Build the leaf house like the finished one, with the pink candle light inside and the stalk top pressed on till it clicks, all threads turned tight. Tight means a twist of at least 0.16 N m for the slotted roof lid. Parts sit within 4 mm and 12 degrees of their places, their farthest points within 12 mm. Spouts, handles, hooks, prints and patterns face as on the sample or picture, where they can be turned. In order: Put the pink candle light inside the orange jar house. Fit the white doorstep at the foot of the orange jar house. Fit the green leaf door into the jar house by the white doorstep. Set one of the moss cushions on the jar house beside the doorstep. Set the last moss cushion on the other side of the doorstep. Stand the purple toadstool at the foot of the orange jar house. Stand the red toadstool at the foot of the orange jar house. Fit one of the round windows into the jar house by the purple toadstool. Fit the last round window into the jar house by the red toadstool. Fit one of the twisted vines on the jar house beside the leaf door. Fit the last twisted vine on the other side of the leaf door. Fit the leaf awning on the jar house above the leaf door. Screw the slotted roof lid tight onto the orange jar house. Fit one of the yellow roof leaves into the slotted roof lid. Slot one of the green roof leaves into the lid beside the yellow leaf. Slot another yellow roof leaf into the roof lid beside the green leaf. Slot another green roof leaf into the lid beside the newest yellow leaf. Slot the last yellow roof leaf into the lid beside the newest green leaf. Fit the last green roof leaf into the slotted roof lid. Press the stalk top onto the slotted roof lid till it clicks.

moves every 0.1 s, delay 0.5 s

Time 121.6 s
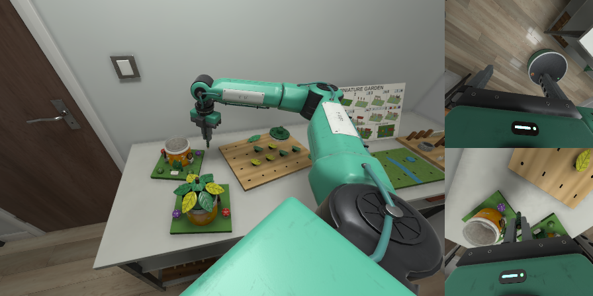C543 R478610381500600500587501450011e571562366 L353577213501600499580500561110e384526125 E462542

R458513493501503501500
R473531495
R486541497500501501500
R495546499
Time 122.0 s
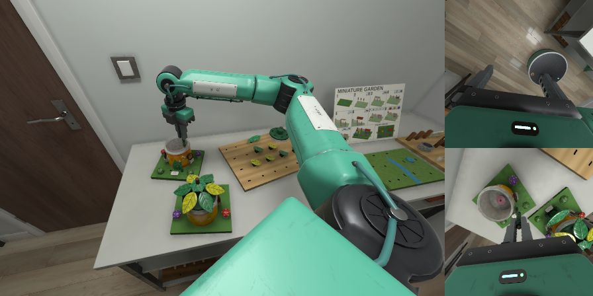C543 R455601374500600500584500446011e548557370 L354578213501600499580500561110e384526125 E462542

R498544500
R499537500
R500530499
R502520499
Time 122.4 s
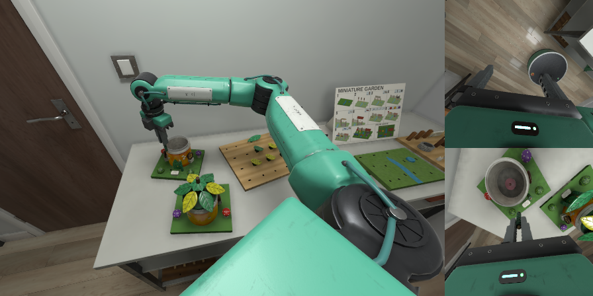C543 R442612372500600500582500443011e535561369 L354577213501600499580500561110e384526125 E462542

R502512500
R502505500500501500500
hold
R501499500
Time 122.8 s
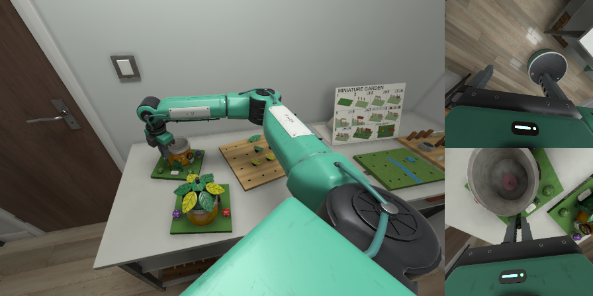C543 R440628372499600500582500443011e534568369 L354577213501600499580500561110e384526125 E462542

hold
hold
hold
R502499500
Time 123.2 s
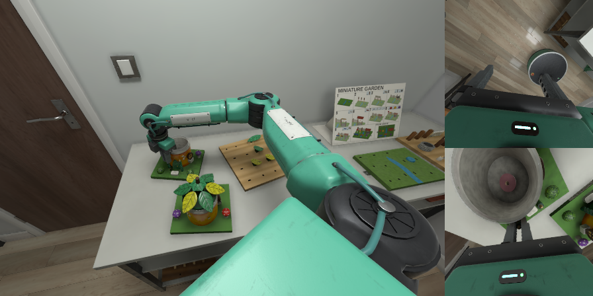C543 R440633372500600500582500442011e534571369 L354577213501600499580500561110e384526125 E462542

R503499500
hold
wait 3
R501499500
hold
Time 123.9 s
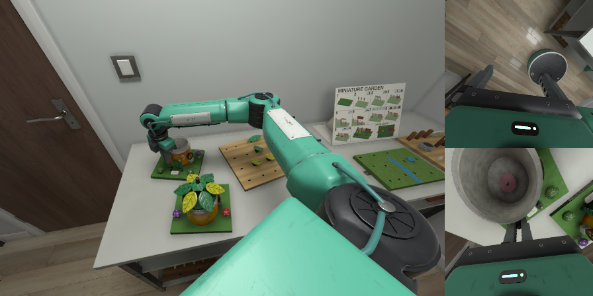C543 R441633372500600500582500442011e534571369 L354577213501600499580500561110e384526125 E462542

hold
R501500500
R501501500
R502502500
R502503499
R501504499
R501504500
R501503500
R501503500
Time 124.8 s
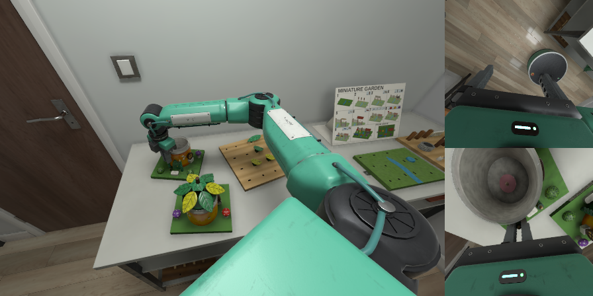C543 R440633372500600500582500442011e534571369 L354577213501600499580500561110e384526125 E462542

R501504500
R501505500
R501506500
R501506500
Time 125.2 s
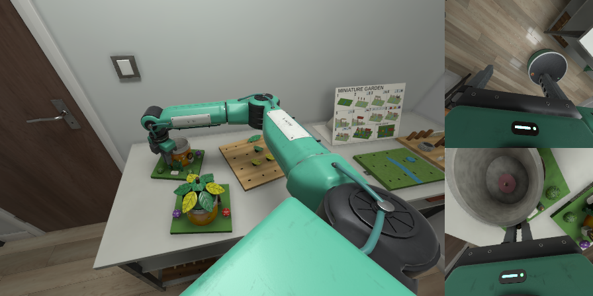C543 R441635372500600500582500442011e534572369 L354577213501600499580500561110e384526125 E462542

R502505500
hold
R501502500
R501500500
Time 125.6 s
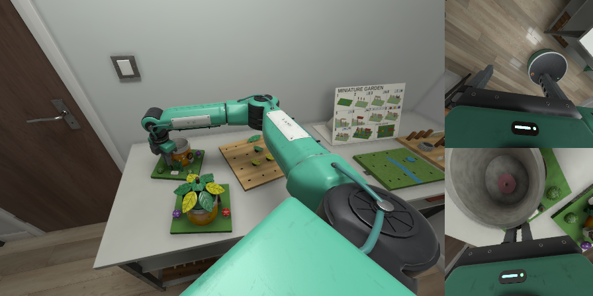C543 R440637372500600500582500442011e534573369 L354577213501600499580500561110e384526125 E462542

R501499500
hold
hold
R502499500500500501510
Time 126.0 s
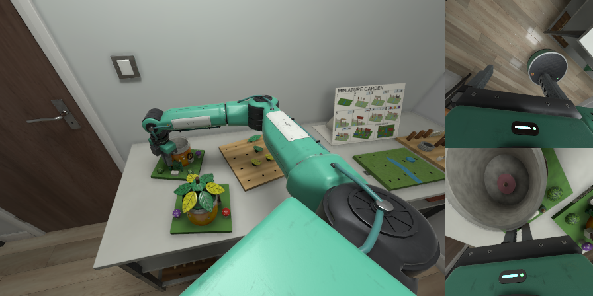C543 R440637372499600500582501442011e534573369 L354577213501600499580500561110e384526125 E462542

R502499500500500501508
hold
hold
hold
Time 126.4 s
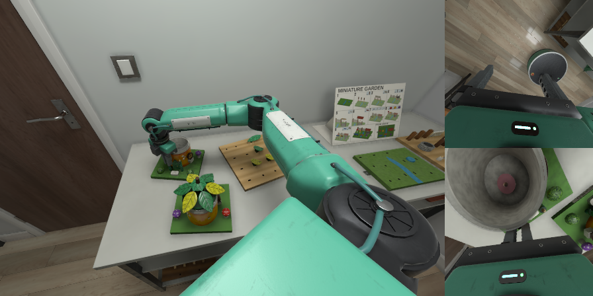C543 R441637372500600500582500442011e534573368 L354577213501600499580500561110e384526125 E462542

hold
R501492500
R501482500
R502468500
R504458502500502500540
R515453507499508500540
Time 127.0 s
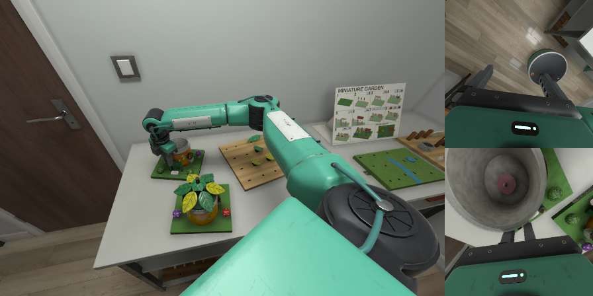C543 R441637372499600500582501442019e534573368 L354577213501600499580500561110e384526125 E462542

R527453513499514501540
R541467520499521501540e537485502
R550484525498526501540e546493500
R554500527498528502500e551500497
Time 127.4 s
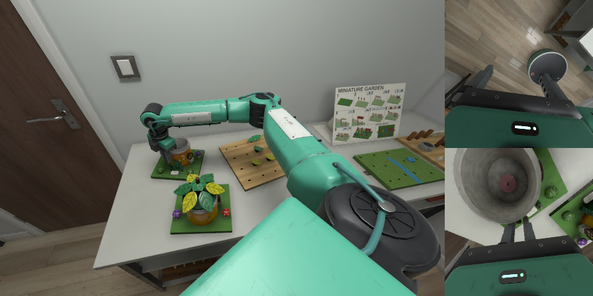C543 R441627372499600500581501442019e535567369 L354577213501600499580500561110e384526125 E462542

R554509528499529502500
R554513528499529502500
R553515527499528503500
R553517527499528502500
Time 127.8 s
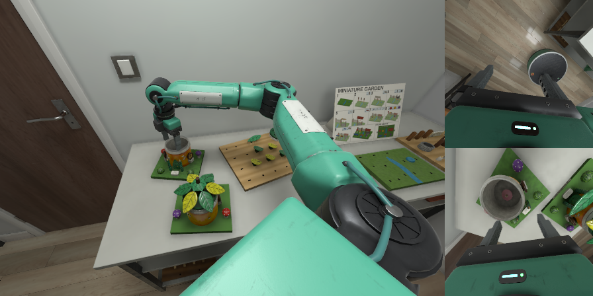C543 R454611379498600499564501423101e552562370 L354578213501600499580500561110e384526125 E462542

R553516528500528502500
R553517528500528502500
R553517527501528502500
R553517528501528502500e532500484
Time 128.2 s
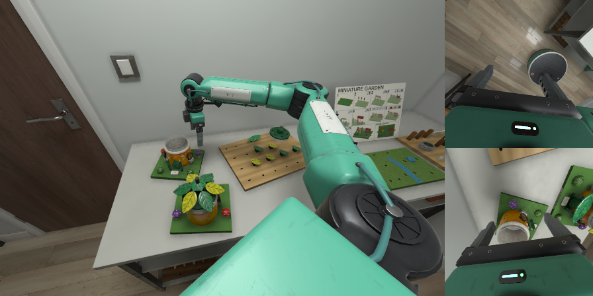C543 R478615391493600499525500403109e574564365 L354577213501600499580500561110e384526125 E462542

R553516528501528503500
R552515527501527502500
R551517526502526501500
R547517525502525502500
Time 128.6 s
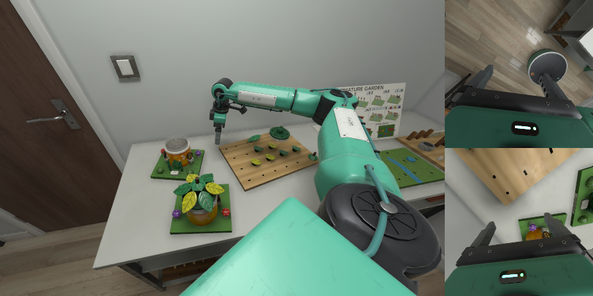C543 R501623403490599502482500402109e592567358 L353577213501600499580500561110e384526125 E462542

R542517522502523502500
R534516517502518501500
R525515513501513500500
R515512507501508500500
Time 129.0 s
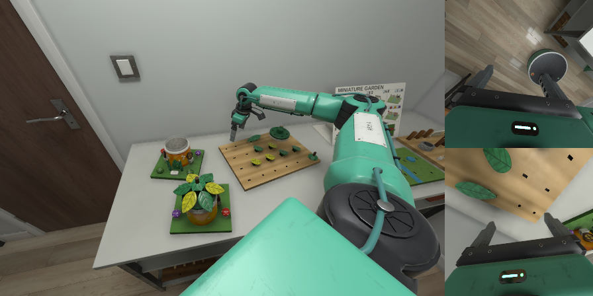C543 R521629414488599507447499415109e601566353 L353577213501600499580500561110e383526125 E462542

R506509502
R502505500
hold
hold
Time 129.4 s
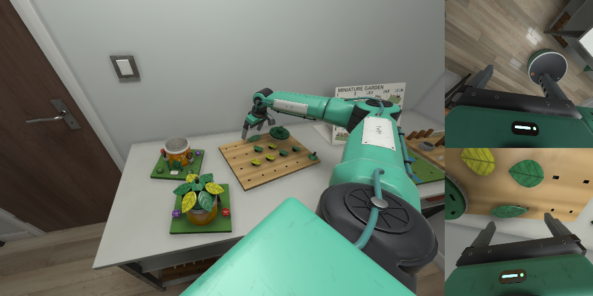C543 R541638425489598514420499440109e608568348 L353577213501600499580500561110e383526125 E462542

hold
hold
hold
R499498499
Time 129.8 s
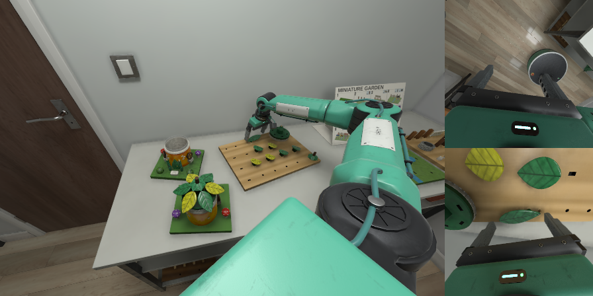C543 R544642426490598515417500444109e608568348 L353577213501600499580500561110e383526125 E462542

hold
R499499499
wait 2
R501505498
R501510498
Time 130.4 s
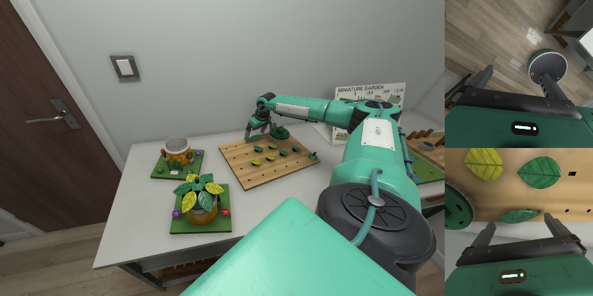C543 R543642426490598515417500444109e608568348 L353577213501600499580500561110e383526125 E462542

R501511499
R501508499
R500504499
hold
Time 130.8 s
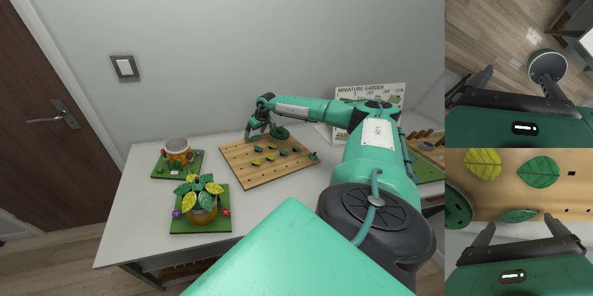C543 R543643426490598515417500444109e608569348 L353577213501600499580500561110e383526125 E462542

hold
R500499499500500500477
hold
hold
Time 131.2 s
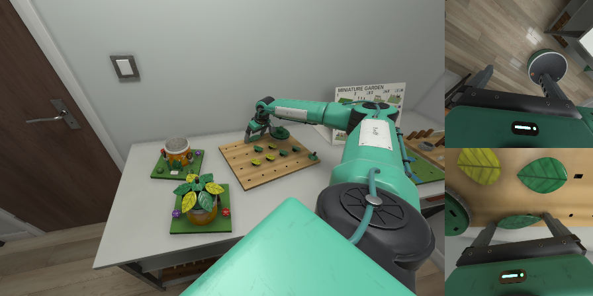C543 R544647426490598515417500444109e607569348 L353577213501600499580500561110e383526125 E462542

hold
hold
hold
R500492499
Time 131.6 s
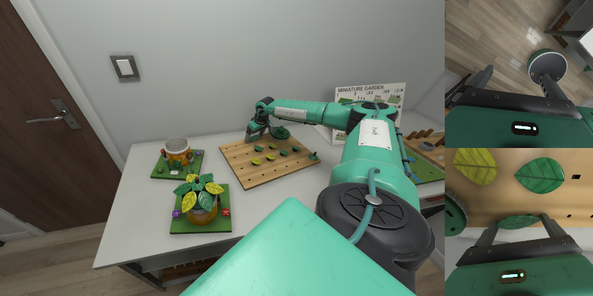C543 R543647426490598515417500444097e607569348 L353577213501600499580500561110e383526125 E462542

R497484497500497500500
R485479490500489500500e499494501
R473479483500481500500e496493504
R462479477500473500500
R456479474500468500500
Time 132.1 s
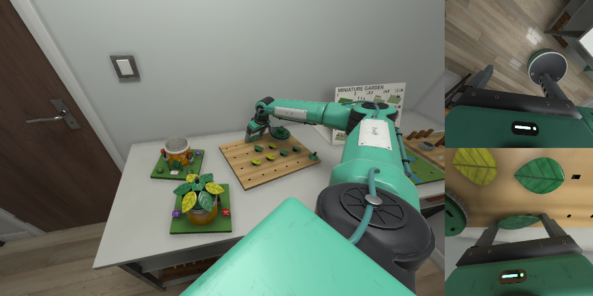C543 R543647426490598515417500444097e607569348 L353577213501600499580500561110e383526125 E462542

R454480472499467500500
R454481472499467500500
R454482471500467500500
R455483472500467500500
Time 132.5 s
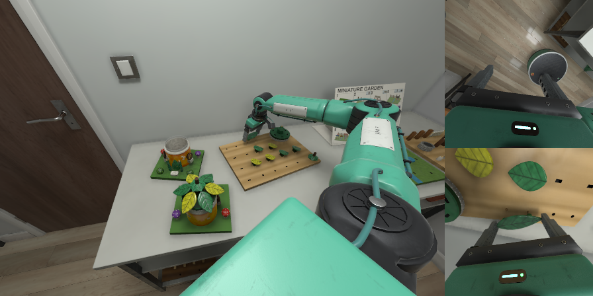C543 R535638421487598513431500427097e606567349 L353577213501600499580500561110e383526125 E462542

R456483472500467500500
R455482472500467501500
R455482472499467501500e466497516
R456483472499467500500e463494516
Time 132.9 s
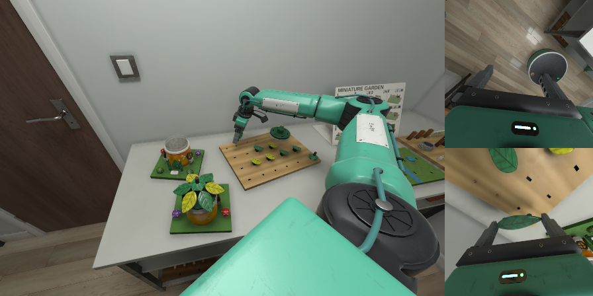C543 R514629409483598504475500403097e599567354 L353577213501600499580500561110e383526125 E462542

R456483472500467500500
R457483472500467500500
R457484473500467501500
R457487473500468501500
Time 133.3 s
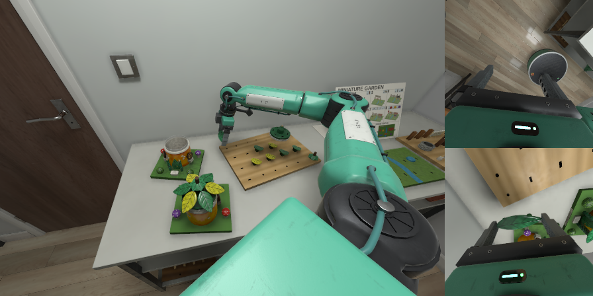C543 R494622397483598496526501403097e587566361 L353577213501600499580500561110e384526125 E462542

R457492473500468501500
R458498474500468500500
R463510476500471500500e454501503
R469521480500476501500e463507500
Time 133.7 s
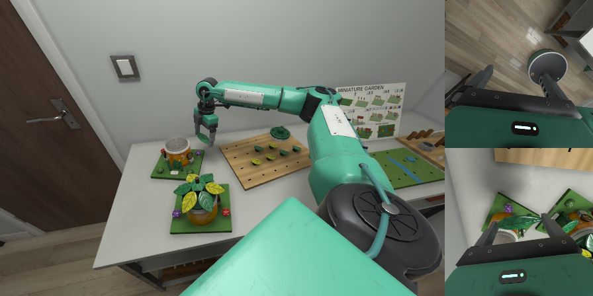C543 R475615385488599488570500429097e569565367 L353577213501600499580500561110e384526125 E462542

R481526487500484501500e475512499 Le498500501
R492527494500493501500
R499521498500498500500
R500511500
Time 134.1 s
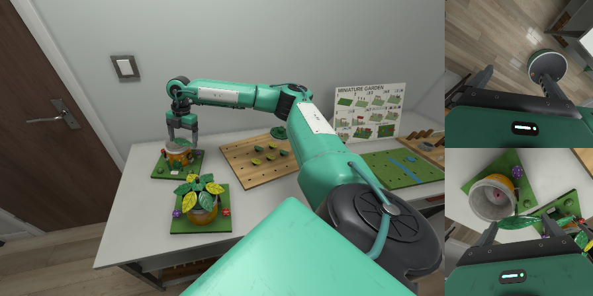C543 R458613375494598484594500465097e553565369 L354577213501600499580500561110e384526125 E462542

hold
R501501500
hold
hold
